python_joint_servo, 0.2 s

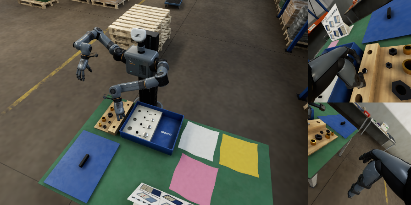R joints 80 129 -63 123 -71 63 -162, 429 -331 1060, 0 0 -100, 100 0 0, 96, tips 17 -13 122, 29 106 123, 6 107 125, -18 107 121. L joints 102 46 -97 104 72 -89 123, 613 70 912, 0 0 -100, -73 -68 0, 17, tips 17 -23 108, 26 -69 109, 6 -44 75, -13 -40 67. Torso joints 535. Base. Camera 1229 587 1985, -61 -23 -76, -38 92 3
right.servo_j([1.401, 2.251, -1.106, 2.144, -1.245, 1.096, -2.823])
right.gripper.move(0.096)
right.move_thumb(0.017, -0.013, 0.122)
right.move_index(0.029, 0.106, 0.123)
right.move_middle(0.006, 0.107, 0.125)
right.move_ring(-0.018, 0.107, 0.121)
left.servo_j([1.776, 0.803, -1.686, 1.821, 1.255, -1.550, 2.140])
left.gripper.move(0.017)
left.move_thumb(0.017, -0.023, 0.108)
left.move_index(0.026, -0.069, 0.109)
left.move_middle(0.006, -0.044, 0.075)
left.move_ring(-0.013, -0.040, 0.067)
torso.move(0.535)
base.move(0.000, 0.000, 0.000)

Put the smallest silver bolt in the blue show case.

left.servo_j([1.767, 0.799, -1.691, 1.817, 1.247, -1.544, 2.143])
left.move_middle(0.006, -0.044, 0.074)
left.move_ring(-0.013, -0.041, 0.067)
